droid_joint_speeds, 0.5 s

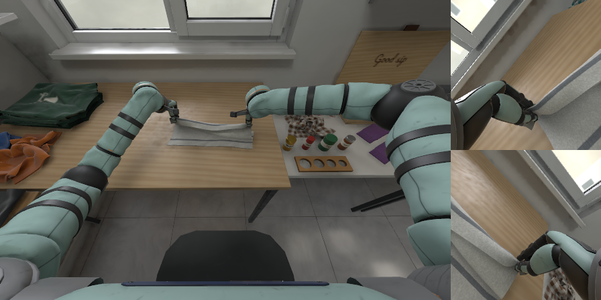R joints 90 43 -91 91 73 -74 107, 588 -97 928, 0 0 -100, 100 -8 0, 1, tips 12 29 106, 18 43 106, 3 43 106. L joints 48 34 -22 83 58 -90 51, 624 221 917, 0 0 -100, -100 8 0, 0, tips 13 -29 106, 22 -40 105, 7 -42 106. Torso joints 265. Base. Head 0 49. Camera 124 0 1381, 58 0 -82, 0 -100 0

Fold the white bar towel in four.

[-0.01, -0.03, 0.02, -0.12, 0.02, 0.05, -0.11, 1.00, 0.000, 0.000, 0.000, 0.000, 0.000, 0.000, 0.000, 0.000, 0.000, 0.04, -0.01, 0.00, -0.07, -0.01, 0.03, -0.04, 1.00, 0.000, 0.000, 0.000, 0.000, 0.000, 0.000, 0.000, 0.000, 0.000, 0.000, 0.000, 0.000, 0.000, 0.00, 0.00]
